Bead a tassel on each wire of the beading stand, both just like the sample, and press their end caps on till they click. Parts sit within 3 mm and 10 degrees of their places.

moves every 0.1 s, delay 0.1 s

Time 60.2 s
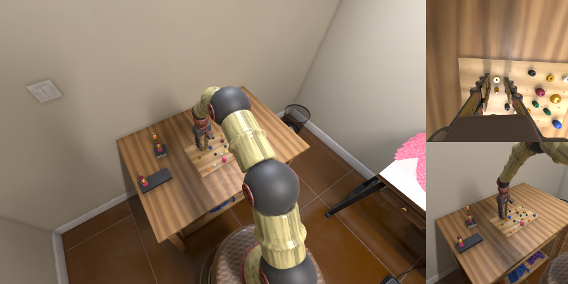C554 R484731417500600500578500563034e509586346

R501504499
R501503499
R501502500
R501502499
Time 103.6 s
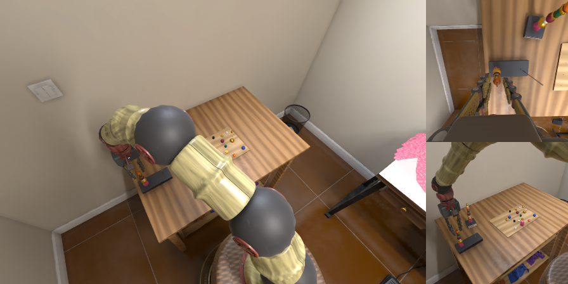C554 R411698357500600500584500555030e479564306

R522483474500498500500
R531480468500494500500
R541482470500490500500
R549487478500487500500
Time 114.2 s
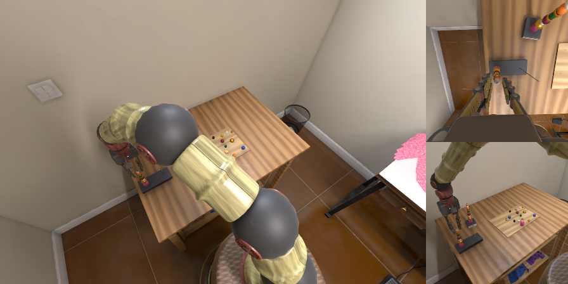C554 R411695357500600500584500554026e480563306

R495483509
R494478514
R497478516
R509483523500498500500
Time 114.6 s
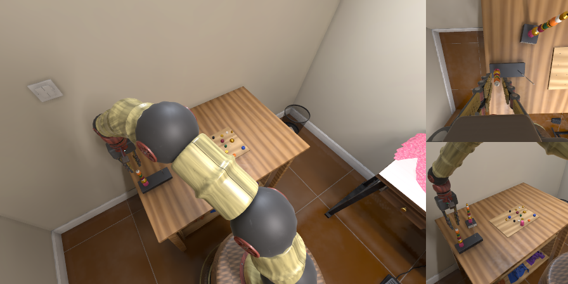C554 R409689362500600500584500555026e480562307

R522489529500496500500
R535497533500494500500
R541501534500492500500
R545505533500490500500
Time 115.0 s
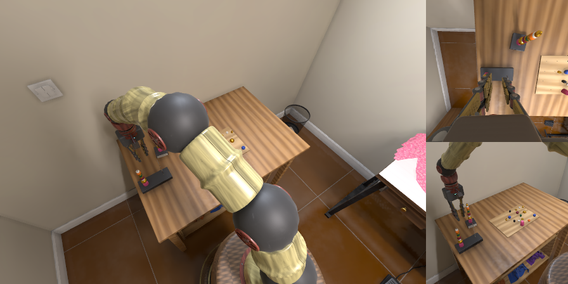C554 R419685375500600500580500560026e484562311

R545507531501489500500
R544508531501488500500
R545509530500487500500
R545510530500487500500
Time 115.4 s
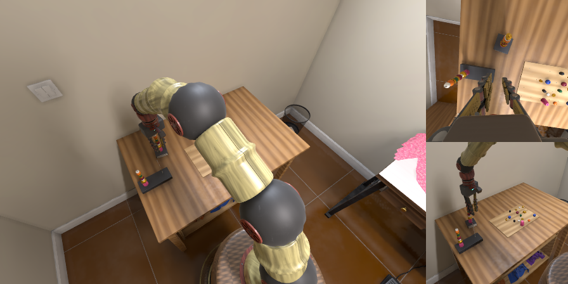C554 R439690390500600500567501574026e494562320

R546510529501486500500
R546511529501486499500
R546511528501486499500
R545512529501485500500
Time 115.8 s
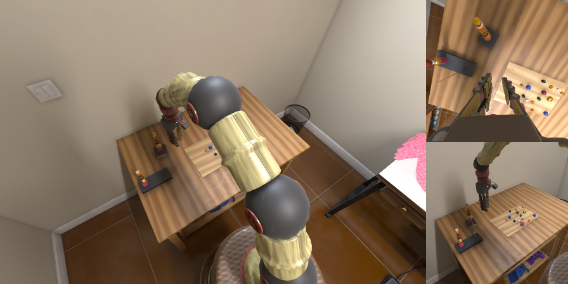C554 R458695402500600500551500586026e501564328

R546512529501485500500
R546512528500485500500
R546513527500486499500
R545513528501486499500
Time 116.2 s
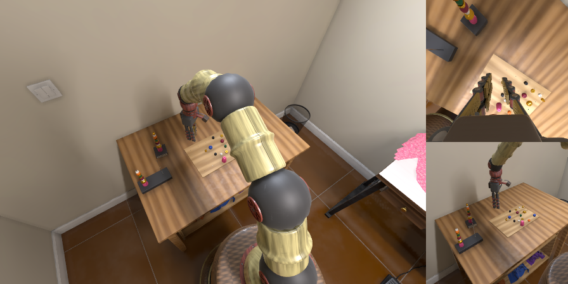C554 R476701414500600499531501595026e510569336

R546514527501486500500
R546513527501486500500
R546514526501486500500
R545515527501487500500
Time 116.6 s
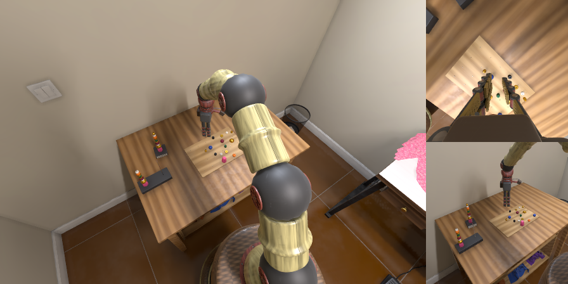C554 R493707424500600499513501599026e516574342

R545516527501488500500
R545517527501488499500
R545517526501489499500
R542517524501490500500
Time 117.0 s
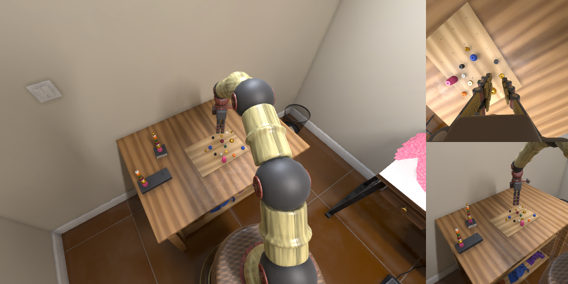C554 R511715436500600499495501600026e525583350

R539517522501492500500
R531516517501495500500
R523515512501497500500
R512511506
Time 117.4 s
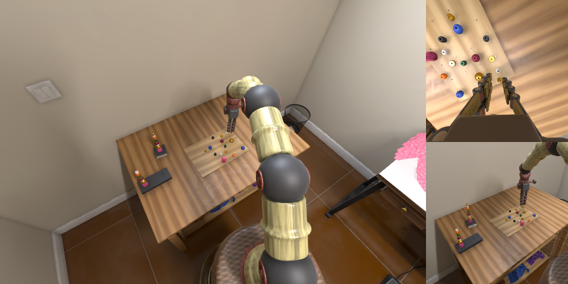C554 R526723445499600499485501599026e534595357

R504508502
R500504499
R500501499
R500499499
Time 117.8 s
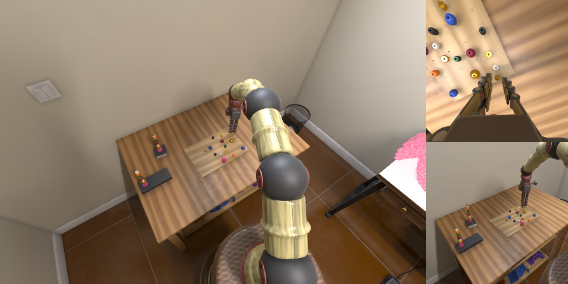C554 R527726446500600500484500599026e534597358

hold
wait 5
R500499499
R500501499
R500503499
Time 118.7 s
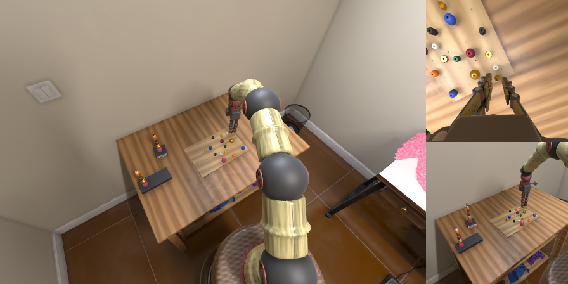C554 R527727446500600500484500599026e534597358

R500504499
R500504499
R500504499
R501504499
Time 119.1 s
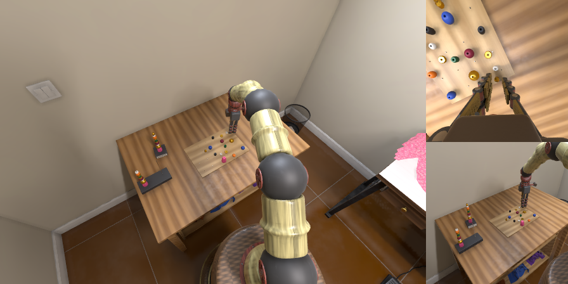C554 R527729446500600500484500599026e534599359

R501504498
R501504498
R500502499
R500501499
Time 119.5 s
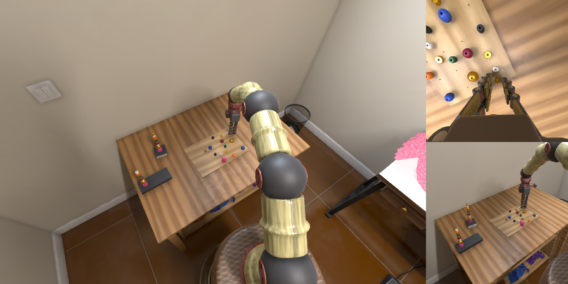C554 R527731446500600500484500599026e534600360

hold
R500499499500500500475
hold
hold
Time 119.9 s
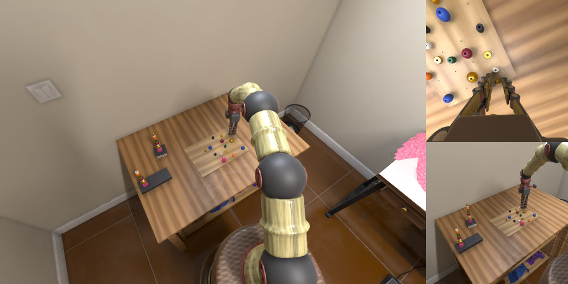C554 R527732446500600500484500599026e534601360

hold
hold
hold
hold
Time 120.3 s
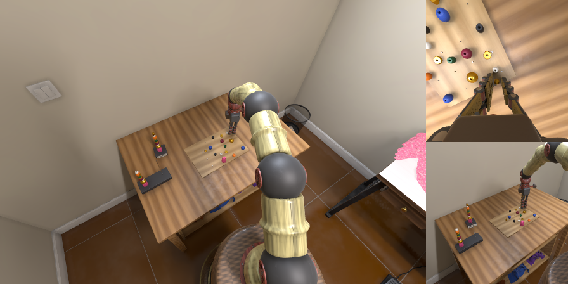C554 R527732446500600500484500599014e534601360

hold
hold
hold
hold
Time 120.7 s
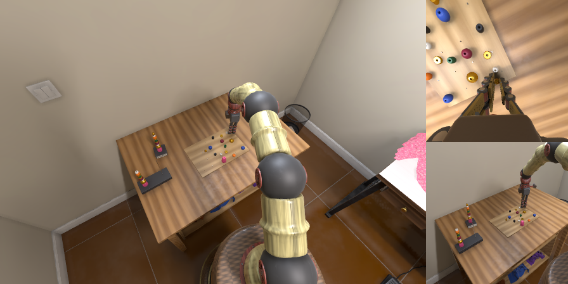C554 R527732446500600500484500599012e534601360

hold
R499489497
R496480495
R486471488500502500500
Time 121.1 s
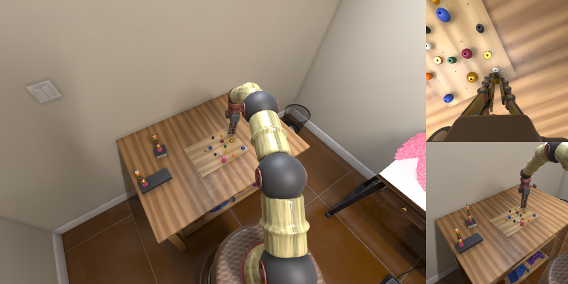C554 R527730445500600500485500599012e534597358

R475469479500504500500
R467468474500507499500
R463470471499509499500
R461474470499510500500
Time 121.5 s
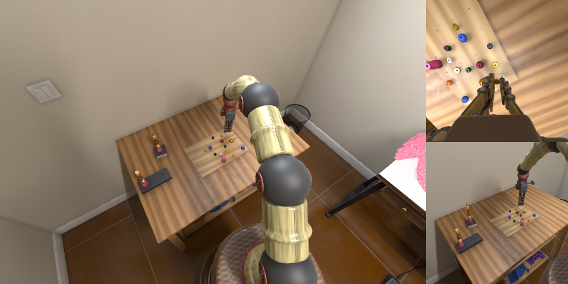C554 R518719439500600501490499600012e529587353

R460476469499511501500
R460477468499512501500
R460478468499513500500
R460480468499513500500
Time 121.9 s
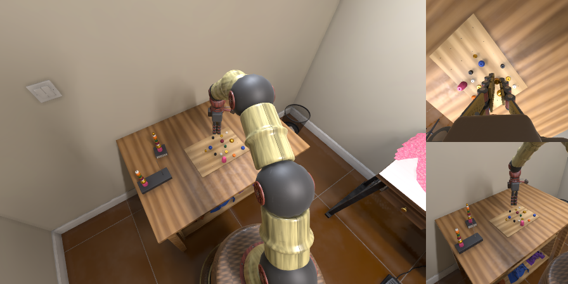C554 R499708425500600501508499600012e519573341

R460480468499514501500
R460480468499514501500
R460481468499514500500
R459482467499514500500
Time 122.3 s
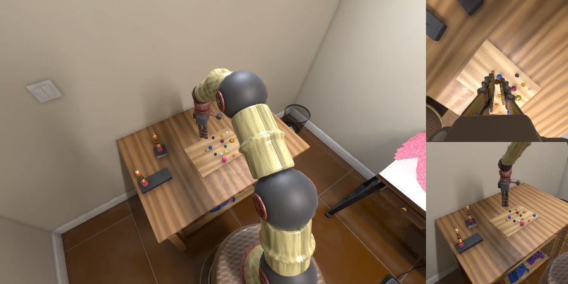C554 R484701414500600501526499597012e514566335

R459483467499514501500
R459484467499515501500
R460484467499515501500
R459484467500514500500
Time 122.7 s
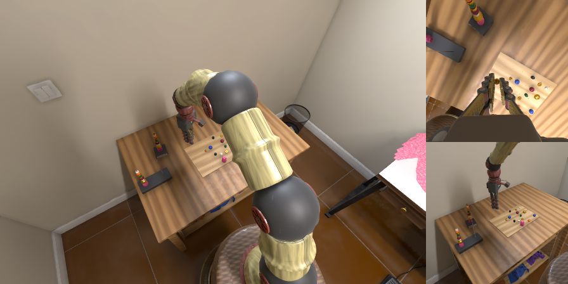C554 R467694400501600500545499589012e506561326

R459485467500514500500
R458486467499514501500
R458487467499513501500
R459488467499512501500
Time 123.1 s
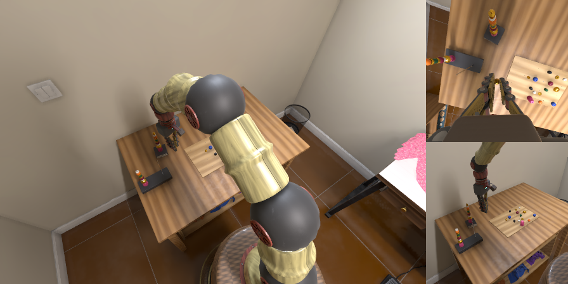C554 R447688385501600500565499576012e498556316

R458489467500512500500
R458490467500512501500
R458492467500511501500
R461496468499509501500
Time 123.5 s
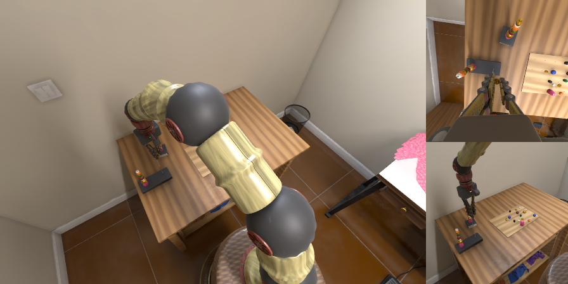C554 R431685373501600501576499566012e492556310

R463498470499508500500
R469501475500506500500
R477503481500504501500
R486504487
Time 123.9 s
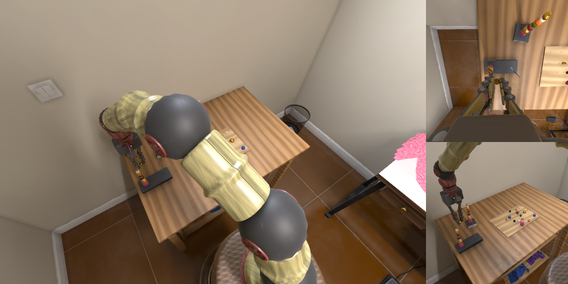C554 R414685360501600500583499556012e483558305

R492503492
R497501496
R500501498
hold
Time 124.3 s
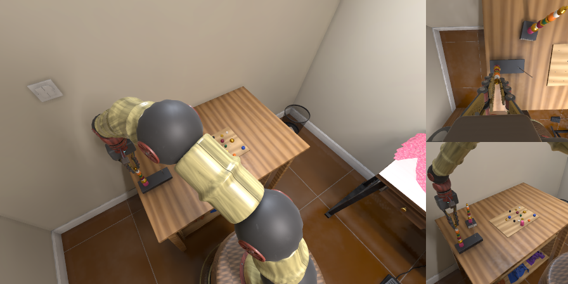C554 R411687358500600500584500555012e482559304

hold
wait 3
R502499500
hold
hold
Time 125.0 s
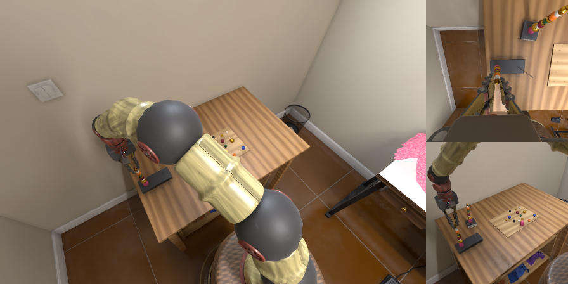C554 R411687358500600500584500555012e482560305

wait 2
R502498499
R502500499
R502502499
R501503499
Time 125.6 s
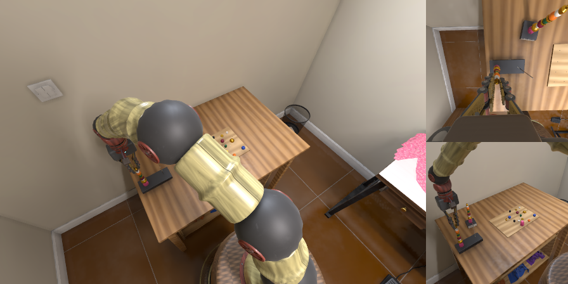C554 R411688358500600500584500555012e482560305

R501503499
R501503499
hold
hold
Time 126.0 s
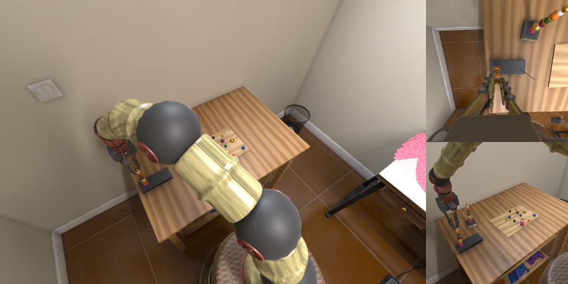C554 R411690358500600500584500555012e481561305

hold
R502500498
R502502498
R503503498
R503504498
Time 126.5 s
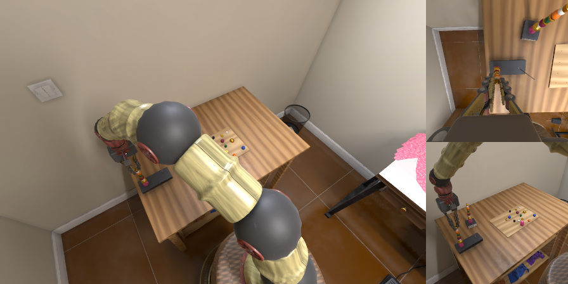C554 R411690358500600500584500555012e481561305

R503506498
R503507498
R503508498
hold
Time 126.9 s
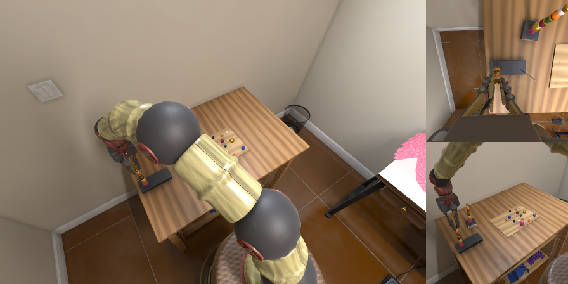C554 R410690358499600500584500555012e480561306

hold
R503504498
R502501498
R502499498
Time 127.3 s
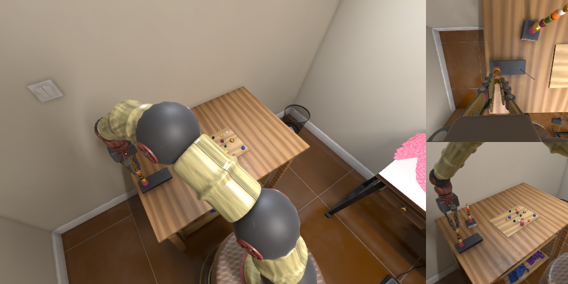C554 R411691358500600500584500555012e480561306

R502497499
R502496499
hold
hold
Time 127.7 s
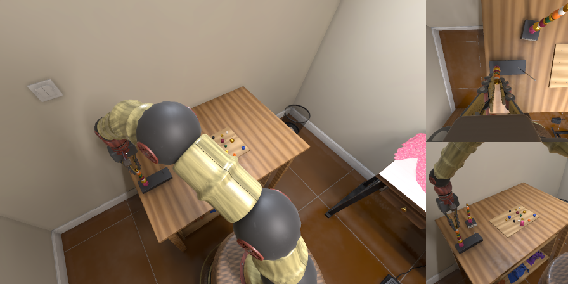C554 R411690358500600500584500555012e481561305

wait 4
R502498499
hold
hold
hold
R501498499500500500500
hold
hold
hold
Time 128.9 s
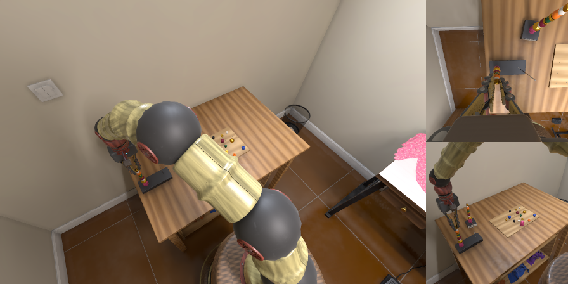C554 R411690358500600500584500555012e481561305

R501498499500500500513
hold
hold
hold
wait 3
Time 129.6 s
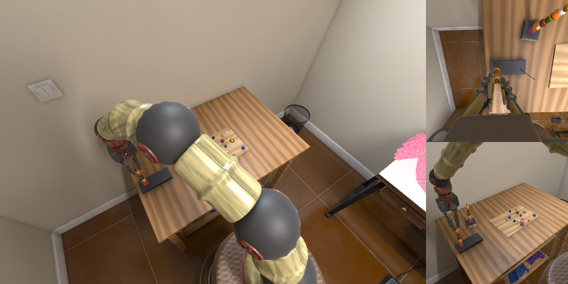C554 R411690358500600500584500555018e481561305

hold
hold
hold
R505490495
R509482490
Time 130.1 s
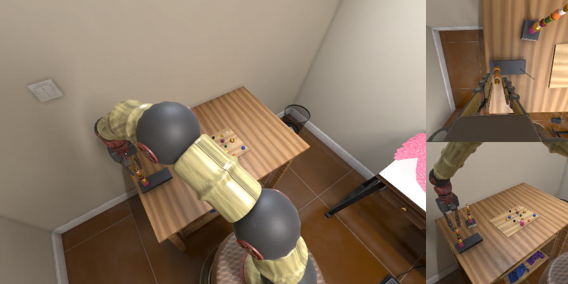C554 R412690357500600500584500555025e482560304

R512476485
R516476485
R527482492
R539491502499500499513
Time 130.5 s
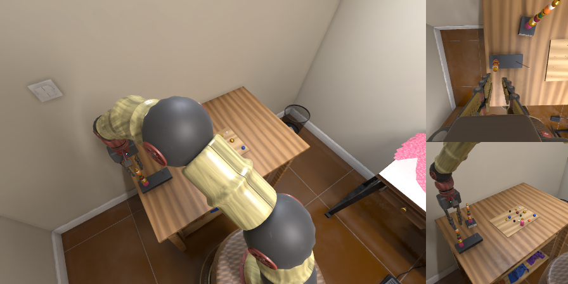C554 R416682353500600501584500555025e486554301

R548500510
R550505515
R551509517
R550511518
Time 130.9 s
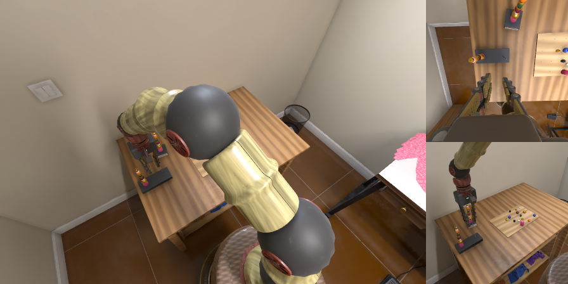C554 R438683358500600499584500555035e498548301

R550513519
R549514520501500500500
R548515521
R548516520
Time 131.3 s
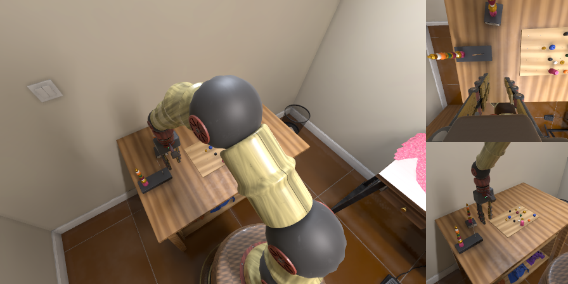C554 R456689366500600499584501555038e504548305

R548516521
R548517521
R547518521
R546518521
